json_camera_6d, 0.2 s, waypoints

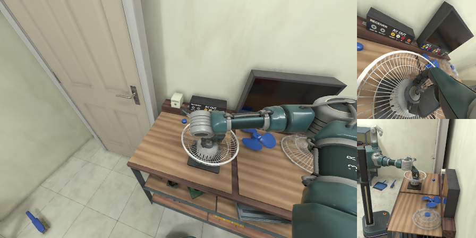R 144 108 570, 0 74 68, 79 -41 45, 47, tips 15 13 124, 25 75 125, 6 76 125, -10 42 56, -22 42 51. Base. Camera 594, 0 -74 -67
{"arm": {"position": [0.144, 0.108, 0.570], "rotation": [-0.609, -0.538, 0.582, 0.793, -0.412, 0.449], "gripper": 0.047, "thumb": [0.015, 0.013, 0.124], "index": [0.025, 0.075, 0.125], "middle": [0.006, 0.076, 0.125], "ring": [-0.010, 0.042, 0.056], "little": [-0.022, 0.042, 0.051]}, "base": [0.000, 0.000, 0.000]}

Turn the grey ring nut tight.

{"arm": {"position": [0.144, 0.109, 0.569], "rotation": [-0.340, -0.634, 0.694, 0.940, -0.229, 0.251], "gripper": 0.032, "thumb": [0.016, 0.031, 0.121], "index": [0.023, 0.065, 0.123], "middle": [0.006, 0.066, 0.122], "ring": [-0.010, 0.043, 0.056], "little": [-0.021, 0.041, 0.052]}, "base": [0.000, 0.000, 0.000]}
